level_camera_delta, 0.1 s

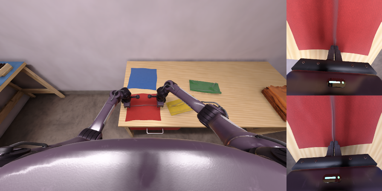R 135 773 374, 0 100 1, -2 -1 100, 2. L -127 773 368, 0 100 0, 1 0 -100, 2. Base. Head 0 58. Camera 1593, 0 85 52, 100 0 0

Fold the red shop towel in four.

R500469499503500500499 L500469501504500500499 B500500500
